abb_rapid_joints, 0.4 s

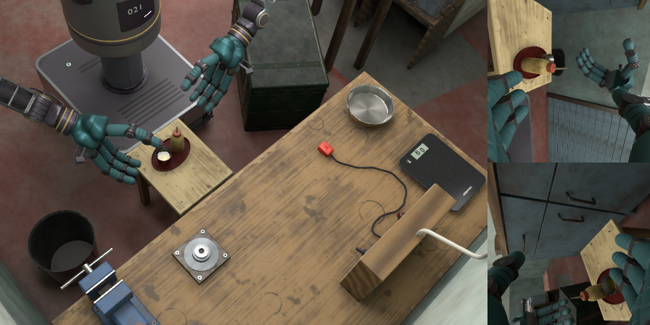R joints 66 65 9 119 99 48 -36, 550 -302 649, 76 49 -42, -25 -37 -89, 167, tips 0 -99 232, 37 96 235, 0 96 235, -37 96 235. L joints 57 78 24 113 31 23 18, 464 2 639, 11 -91 -41, 5 -41 91, 167, tips 0 99 232, 37 -96 234, 0 -96 234, -37 -96 235. Torso joints 49. Camera 1295 -738 2173, -29 39 -87, 69 72 9
T_ROB_R: MoveAbsJ [65.9,65.1,8.9,118.8,99.0,48.3,-36.1], vmax, fine, tool0;
T_ROB_R: g_MoveTo 166.6;
T_ROB_R: Set_thumb [0.0,-98.9,232.0];
T_ROB_R: Set_index [36.8,96.0,234.6];
T_ROB_R: Set_middle [0.0,96.0,234.6];
T_ROB_R: Set_ring [-36.8,96.0,234.6];
T_ROB_L: MoveAbsJ [56.9,77.8,24.4,113.2,31.3,23.1,17.9], vmax, fine, tool0;
T_ROB_L: g_MoveTo 166.5;
T_ROB_L: Set_thumb [0.0,98.6,232.4];
T_ROB_L: Set_index [36.8,-95.9,234.3];
T_ROB_L: Set_middle [0.0,-96.2,234.3];
T_ROB_L: Set_ring [-36.8,-95.8,234.7];
Set_torso [49.3];

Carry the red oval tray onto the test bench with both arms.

T_ROB_R: MoveAbsJ [65.8,64.4,9.0,119.4,99.2,48.2,-36.0], vmax, fine, tool0;
T_ROB_R: g_MoveTo 166.3;
T_ROB_R: Set_thumb [0.0,-99.5,231.9];
T_ROB_R: Set_index [36.9,95.4,235.0];
T_ROB_R: Set_middle [0.0,95.5,235.0];
T_ROB_R: Set_ring [-36.9,95.5,235.0];
T_ROB_L: MoveAbsJ [56.8,77.1,24.6,113.8,31.6,22.9,17.9], vmax, fine, tool0;
T_ROB_L: g_MoveTo 166.7;
T_ROB_L: Set_thumb [0.0,98.6,232.3];
T_ROB_L: Set_index [36.9,-95.9,234.7];
T_ROB_L: Set_middle [0.0,-96.4,234.7];
T_ROB_L: Set_ring [-36.9,-96.1,234.7];
Set_torso [18.9];
